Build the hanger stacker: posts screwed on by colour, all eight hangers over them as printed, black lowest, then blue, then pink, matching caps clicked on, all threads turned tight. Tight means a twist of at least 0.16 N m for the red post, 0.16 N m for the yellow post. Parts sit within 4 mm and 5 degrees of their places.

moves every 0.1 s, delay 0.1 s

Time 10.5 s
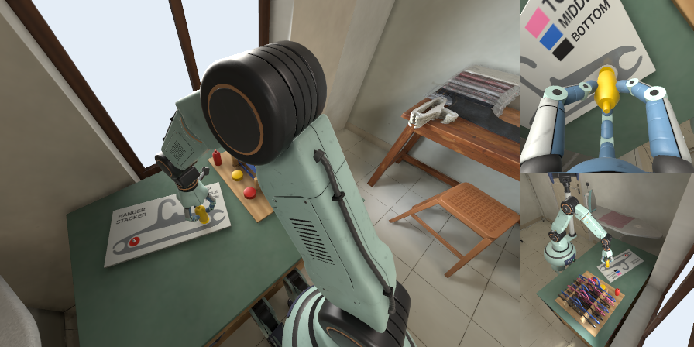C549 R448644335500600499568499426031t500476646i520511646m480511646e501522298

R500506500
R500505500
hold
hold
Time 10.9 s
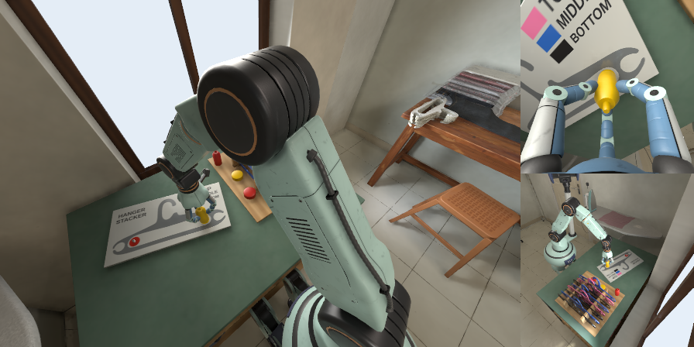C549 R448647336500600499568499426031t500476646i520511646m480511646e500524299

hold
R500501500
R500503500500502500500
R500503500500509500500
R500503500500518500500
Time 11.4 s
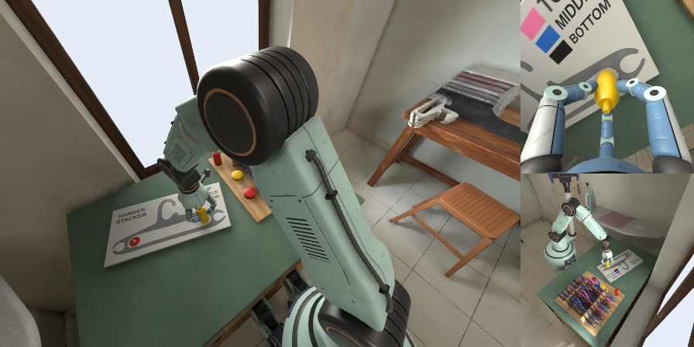C549 R448647336500600499567499426030t500476646i520511646m480512646e500524300

R500503500499535500500
R500503500499551500500
R500503500500558500500
R500503500500559500500
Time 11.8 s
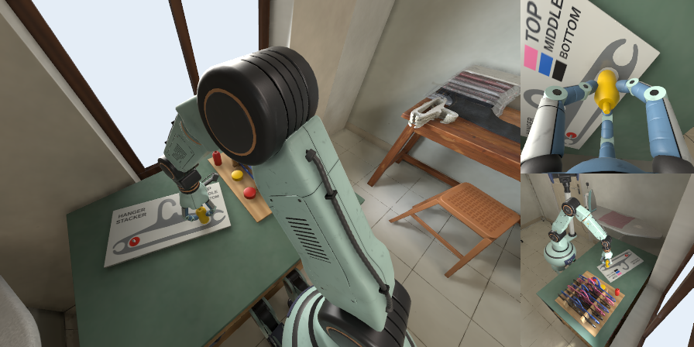C549 R448647336500600499524499403030t500476646i520511646m480512646e500524300

R500503500500559500500
R500503501499558500500
R500503501499558500500
R500503501500560500500
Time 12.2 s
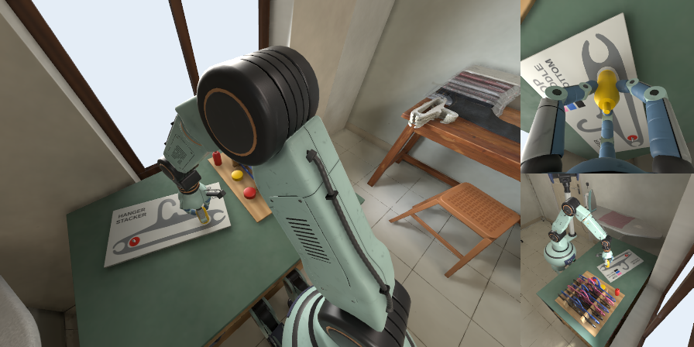C549 R448647336499600500441500419030t500477646i520511646m480512646e500524300

R500503501500560500500
R501503501499559500500t500510496i486493494m510491495
R501503501499559500500
R501503500500559500500
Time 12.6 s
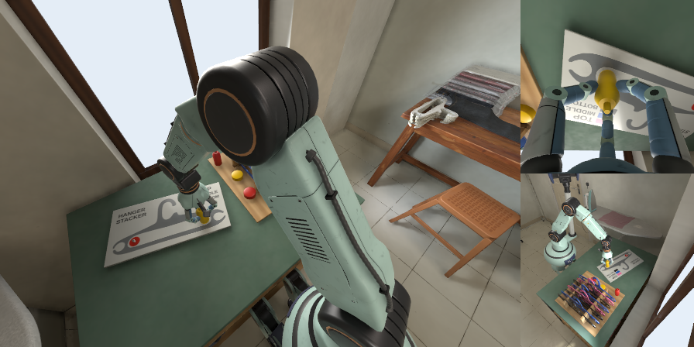C549 R448647336500600500400500495030t500477645i520511646m481512646e500524300

R501503500500559500500
R501503500500558500500
R501503500499559500500
R501503500499559500500
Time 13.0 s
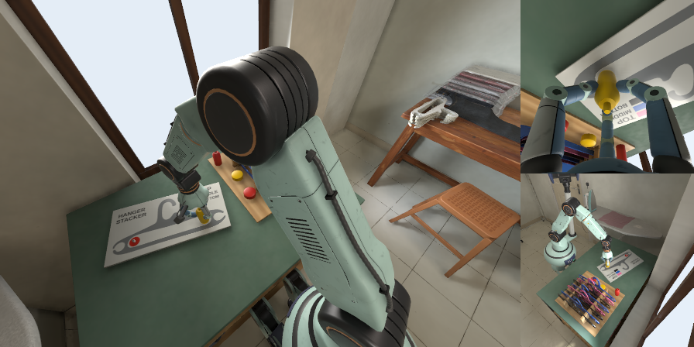C549 R448647336500600501432500573030t500477645i520511646m480512646e500524299

R501503500500560499500
R501503500500560499500
R501503500500559500500
R501503499500559500500
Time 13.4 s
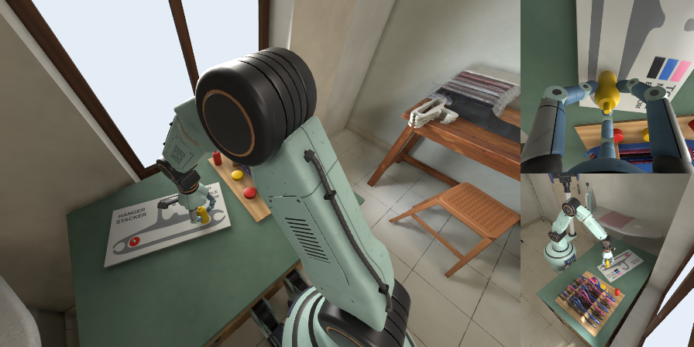C549 R448647336501600500513500599030t500477645i520511646m480512646e499524300

R501503499499559500500
R501503499499560500500
R501503499500559500500
R500503499500558500500
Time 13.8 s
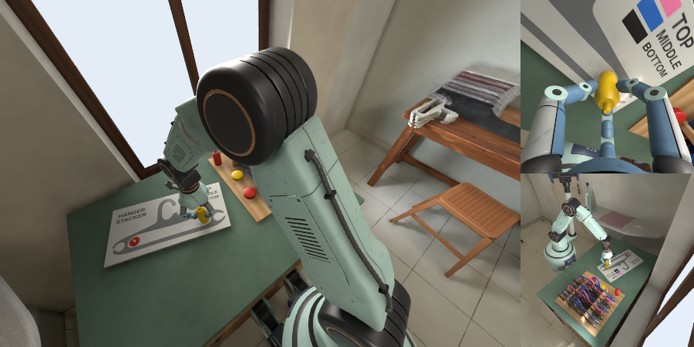C549 R448647336500600499585500553030t500476645i520511646m480512646e499524300

R500503499499559500500
R500503499499556499500
R500503499500535499500
hold
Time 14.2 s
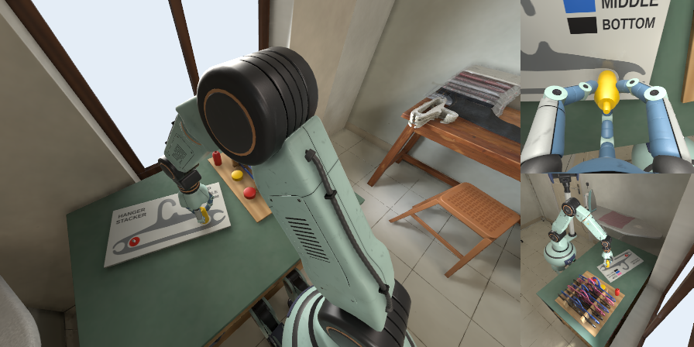C549 R448647336500600499596500471030t500476645i520511646m480511646e499524300

hold
hold
R500503500499499500500t500506498i493496497m505496498
R500503500499497500500t500499500i499500500m501500500
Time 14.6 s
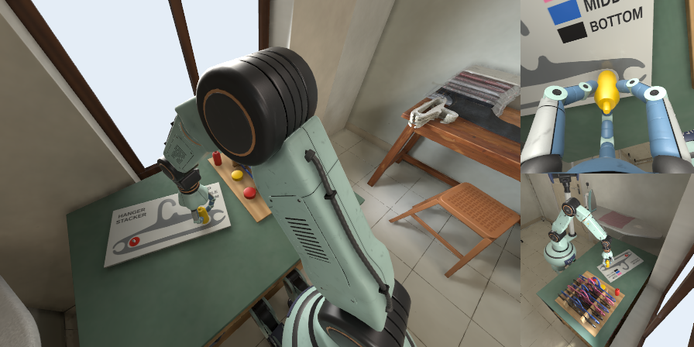C549 R448647336500600499592500461030t500476646i520511646m480512646e499524300

R500503499500494500500t500498500i502501500m498501500
R500502499500489500500t500497500i503501500m498501500
R500501500500472500500
R501500501500455500500i501500500
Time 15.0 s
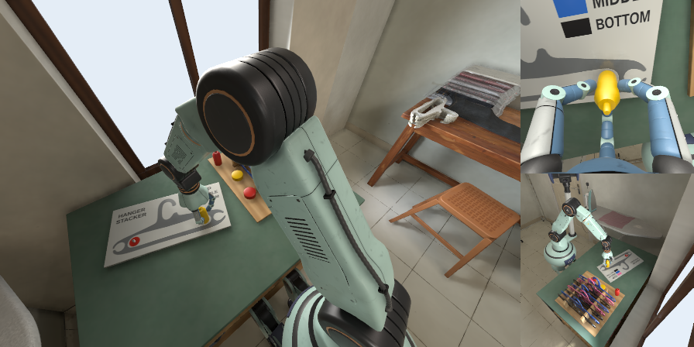C549 R448648335500600499597499476036t500473646i523513646m478513646e499524300

R501500500500447500500m498501500
R500500500501445500500t500499500i501501500
R500500501501445500500t500499501i502501501m498501501
R500500501500445500500t500499501
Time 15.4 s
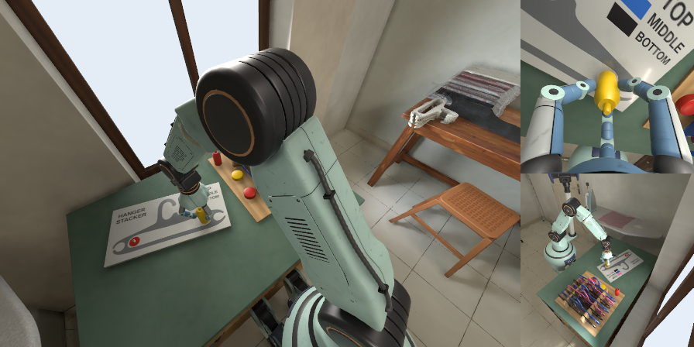C549 R448648336501600500585499552038t500473646i523513646m476514646e499524300

R500500501500445500500t500499501
R500500501500446500500
R500500500500446500500i500501500
R500500500500445500500
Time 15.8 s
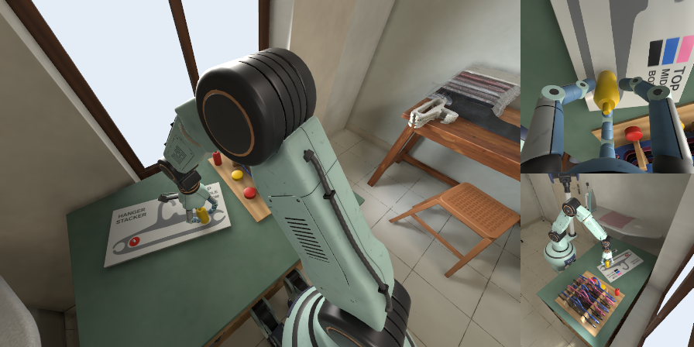C549 R448648336501600500520500598041t500471647i525514647m475514647e499524300

R500500500500444500500
R499500500500445500500
R499500500500446500500
R500500500500446500500
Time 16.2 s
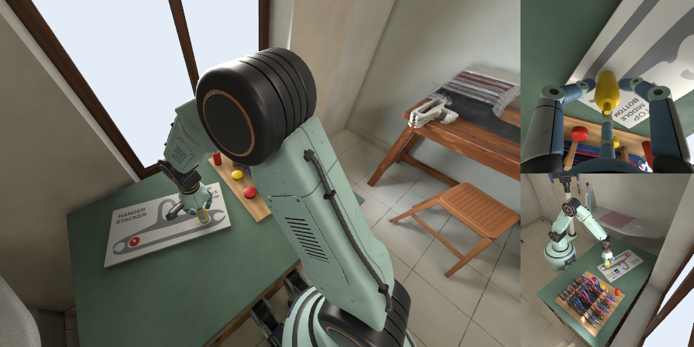C549 R448648336500600500441500580041t500471647i525515647m475514647e499524300

R500500500500445500500
R500500500500445500500
R500500500500445499500
R500500500500446499500
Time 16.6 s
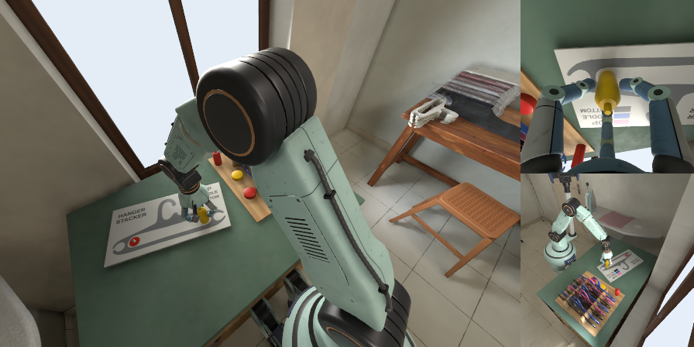C549 R448648336500600500401500510041t500471647i525515647m475514647e499524300

R499500500500445500500
R499500500500444500500
R500500500500446500500
R500500500500446500500
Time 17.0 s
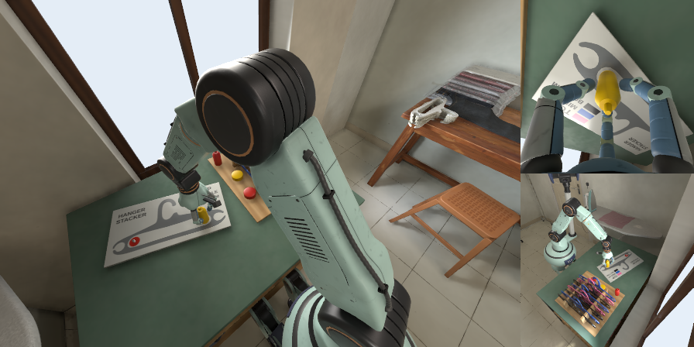C549 R448648336501600500425500434041t500471647i525515647m475514647e499524300

R500500500500445500500
R500500499501446500500
R500500499501446500500
R501499500500445500500
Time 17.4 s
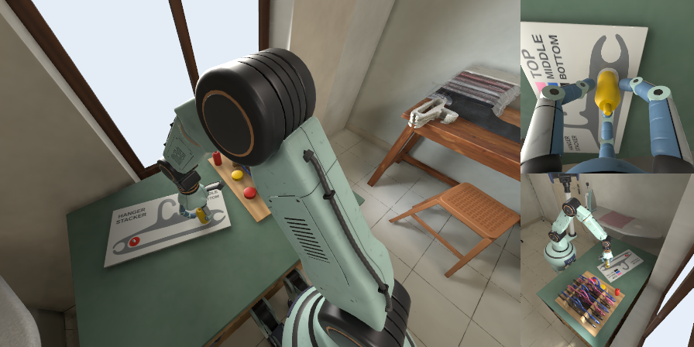C549 R448648336500600500497500400041t500471647i525515647m475514647e499524300

R501500500500444500500
R500500500500449500500
R500500500500469500500
R500500500500490500500
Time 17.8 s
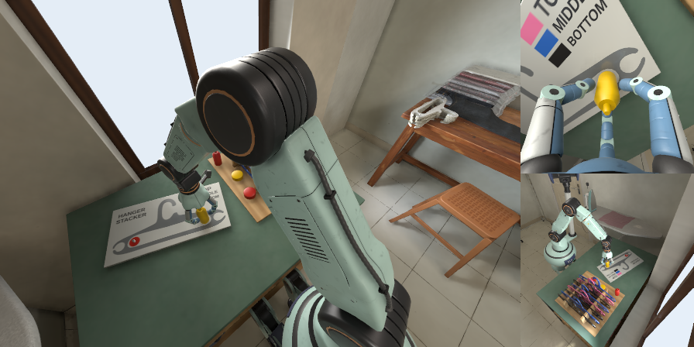C549 R448648336500600500568500427041t500471647i525515647m475514647e499524300

hold
R500500500500500500500
hold
Rt500505500i496497500m505497500
R500500500500502500500
R500500500500503500500t500506500i496497500m505497500
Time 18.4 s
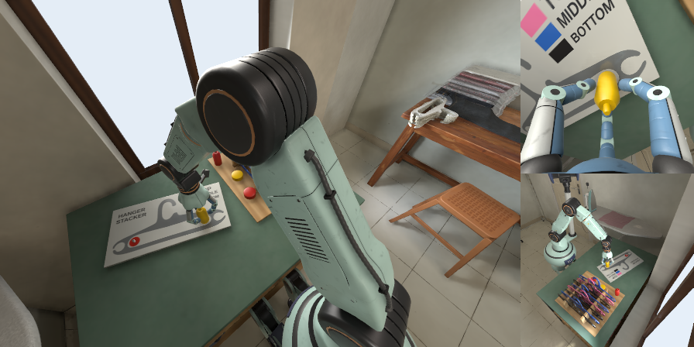C549 R448648336500600500570500429037t500474647i523514647m477513647e499524300

R500500500500503500500t500506500i495497500m501500500
R500500500500507500500t500502499i498499499m503498499
R500500500500525500500t500506497i493496497m509494496
R500500500500544500500t500509496i488494495m513491494
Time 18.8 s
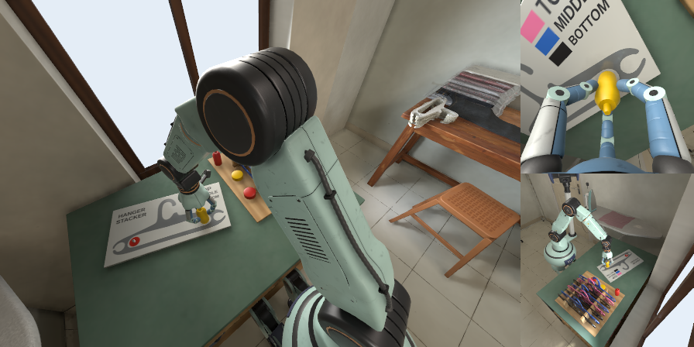C549 R448648336500600500562500422033t500476647i521512647m479513647e499524300

R500500500500554500500t500509496m512492494
R500500500500555500500t500510496i487494494m513492494
R500500500500556500500t500511495i486493493m514491493
R500500500500556500500t500512495i484492492m515490492
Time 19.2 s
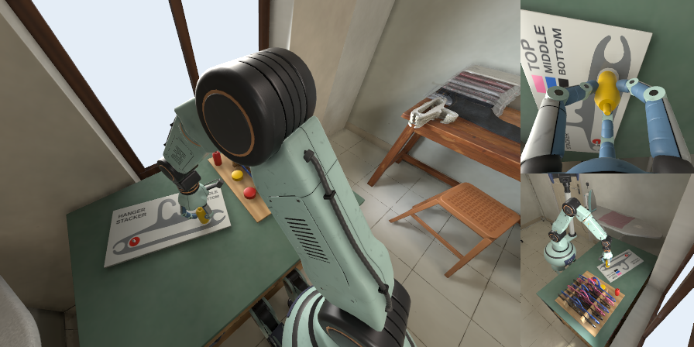C549 R448648336500600500488500401031t500477647i521511647m480512647e499524300

R500500500500556500500
R500500500499556500500
R500499500499555500500
R500499501500555500500
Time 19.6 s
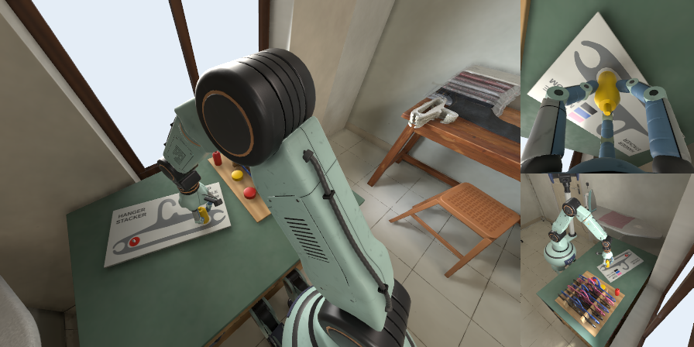C549 R448648336501600499418500443030t500477646i520511646m480512647e499524300

R500500500500556500500
R500500500500555500500
R500500501500555500500
R500499500500556500500
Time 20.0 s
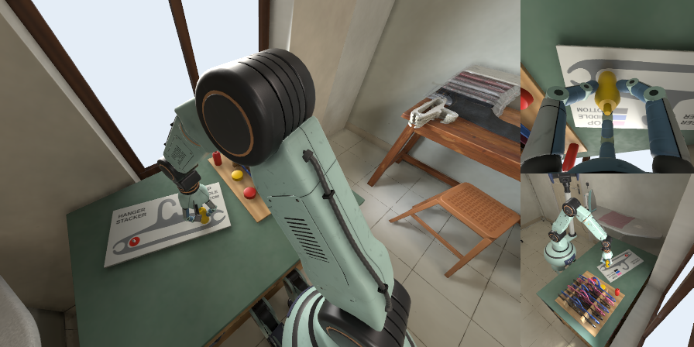C549 R448648336501600499403501523030t500477646i521511646m480512646e499524300

R500499500500555500500
R500500500500555500500
R500500500500556501500
R500500501500555501500
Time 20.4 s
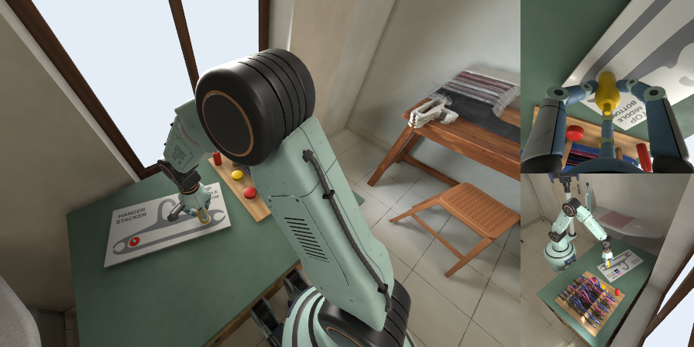C549 R448648336501600499451501587030t500477646i520511646m480512646e499524300

R500499501499555500500
R500499500499556500500
R500500500500555500500i484494493m514490493
R500500500500556500500
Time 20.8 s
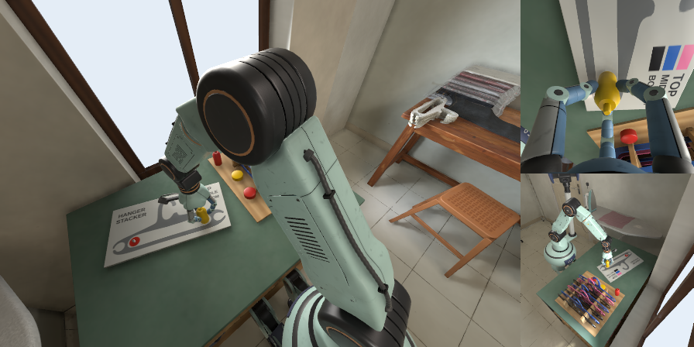C549 R448648336500600499533501595030t500477646i520511646m480512646e499524300

R500499500500555500500
R500499501500556500500
R500500500500555500500
R500500500500555500500
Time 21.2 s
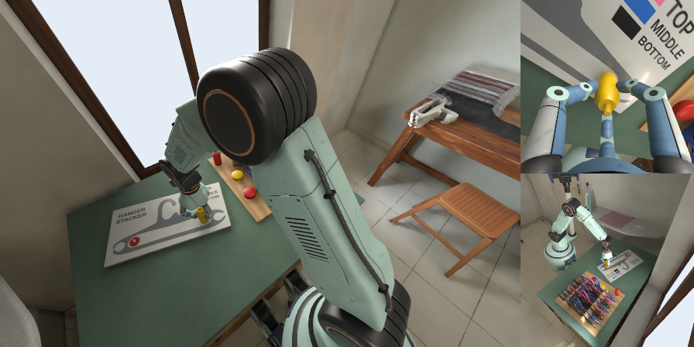C549 R448648336500600500592501540030t500477646i520512646m479511647e499524300

R500500500500556500500
R500500500500552500500
R500499500500532500500
hold
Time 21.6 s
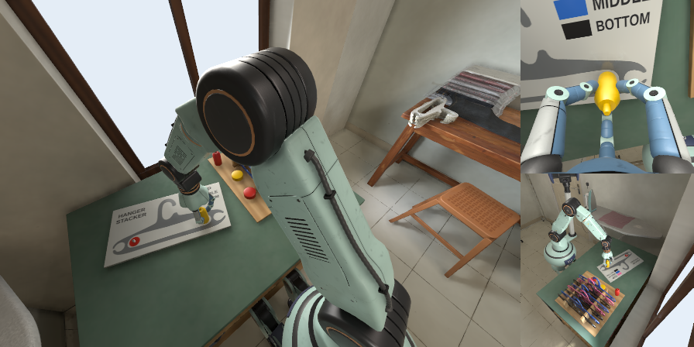C549 R448648336500600500594500465030t500477646i520512646m479511647e499524300

Rt500508496i490495495m511493495
R500500500500500500500
Rt500506498i492496497m508495497
R500499501500498500500t500502499i497499499m503498499
R500499501500496500500t500499500i501501500m499500500
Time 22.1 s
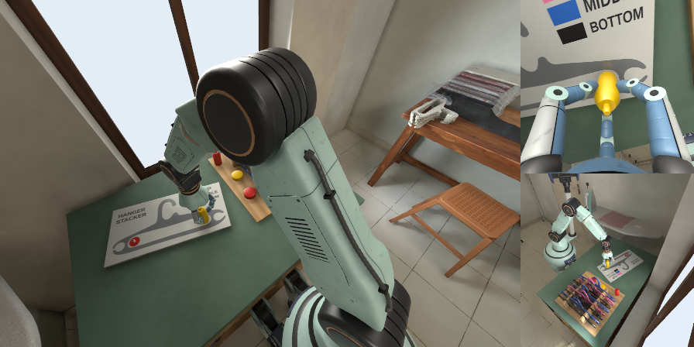C549 R448648336500600500592500461031t500476646i520512646m479511647e499524300

R500500500500494500500t500497500i503501500m498501500
R500500500500489500500t500496500i504502500m497502500
R500500500500472500500
R500500500500454500500i502501500
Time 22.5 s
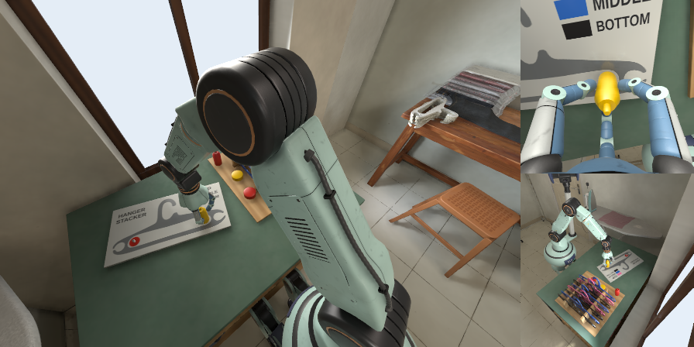C549 R448648336500600500597500476038t500473646i523514646m476513647e499524300

R500500500500447500500t500499500
R500500500500446500500
R500500500501445500500m500501499
R500500500500445500500i501500500
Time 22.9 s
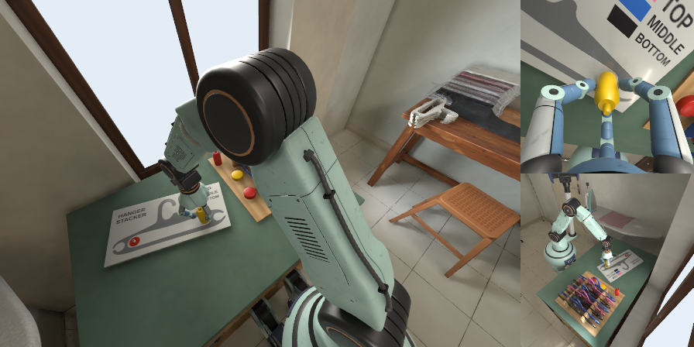C549 R448648336500600500585500552041t500471646i524514646m475514647e499524300

R500500500500446500500
R500500500500445500500
R500500500500445500500
R500500500500445500500
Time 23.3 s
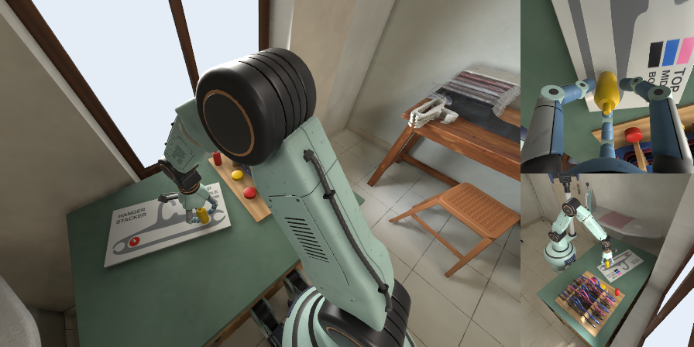C549 R448648336500600499519501598042t500471646i525514646m475514646e499524300

R500500500500445500500
R500500500500446500500
R500500500500446500500
R500500500500445500500
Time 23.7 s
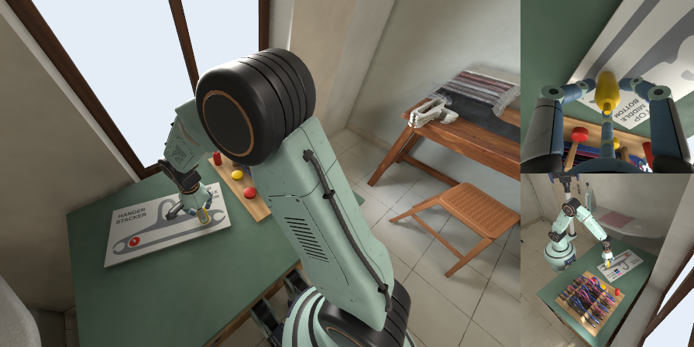C549 R448648336500600499441501581042t500471646i525514646m475514646e499524300

R500500500500445500500
R500500500500446500500
R500500500500446500500
R500500500500445500500
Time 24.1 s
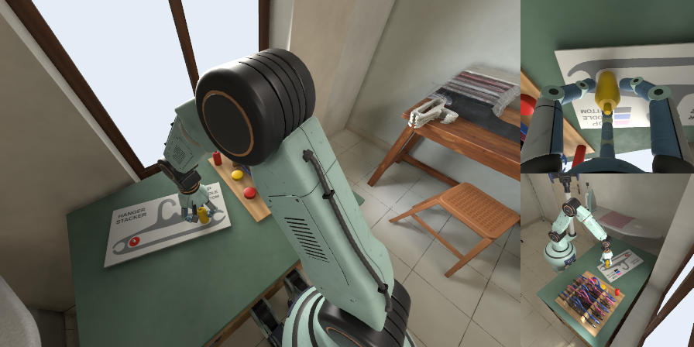C549 R448648336501600499401501511042t500471646i525514646m475514646e499524300

R500500500500445500500
R500500500500444500500
R500500500500445500500
R500500500501445500500
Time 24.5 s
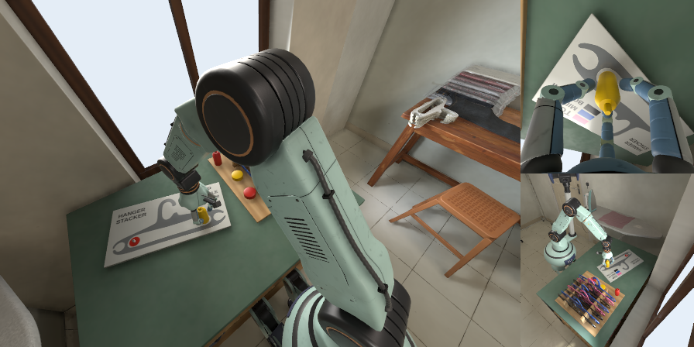C549 R448648336501600499425500433042t500471646i525514646m475514646e499524300

R500500500501446500500
R500500500500445500500
R500500500500445500500
R500500500500445500500
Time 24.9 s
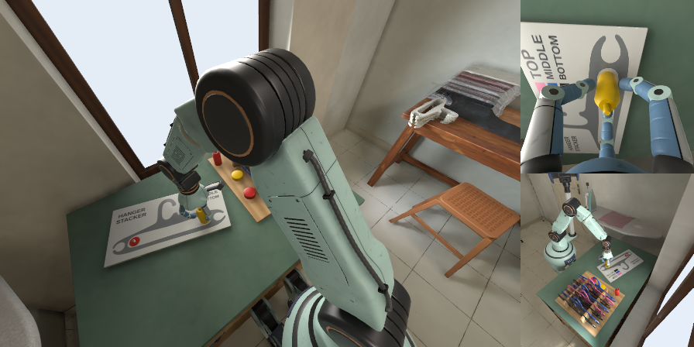C549 R448648336501600500498500400042t500471646i525514646m475514646e499524300

R500500499500445500500
R500500500500448500500
R500500500500468500500
hold
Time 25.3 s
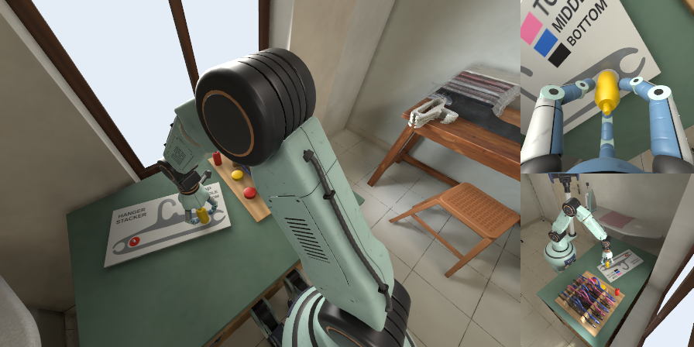C549 R448648336500600500568500427042t500471646i525514646m475514646e499524300

hold
R500500500500500500500
hold
Rt500505500i496498500m503498500
R500500500500502500500
R500500500500503500500t500505500i496498500m503498500
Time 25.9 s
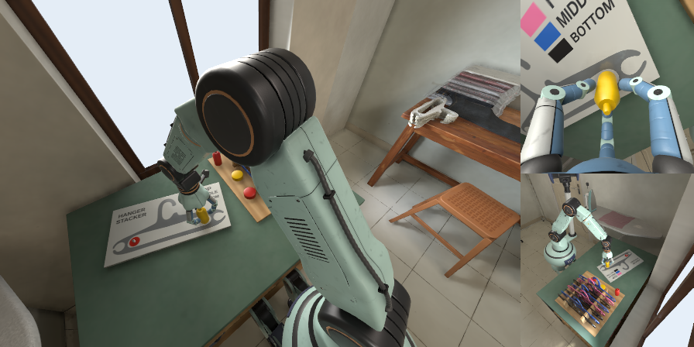C549 R448648336501600500570500429038t500474646i524514647m476514646e499524300

R500500500500503500500t500499500i496498500m504498500
R500500500500507500500t500499500i496498500
R500500500500525500500t500501500i499500500m499500500
R500500500500544500500t500506498i494497497m505497498
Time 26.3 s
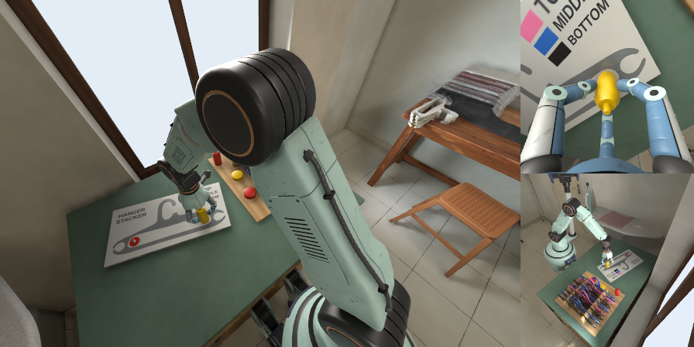C549 R448648336501600500562500422034t500474647i521512647m479513647e499524300

R500500500500554500500t500511496i488494494m511493495
R500500500500556500500t500513495i484492492m515491493
R500500500500556500500
R500500500500556500500
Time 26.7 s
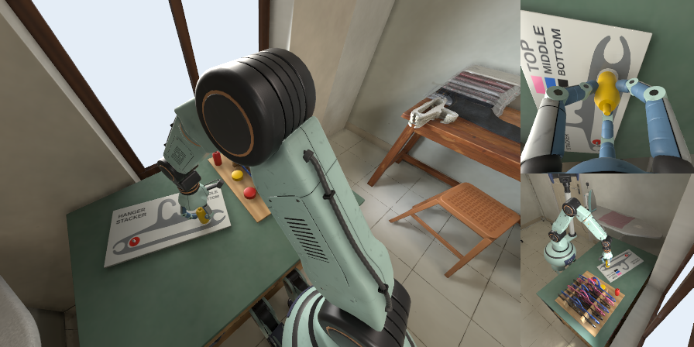C549 R448648336501600500487500401031t500477646i520511646m480513646e499524300

R500500500500555500500
R499500500500555500500
R499500500500555500500
R500500500499555500500
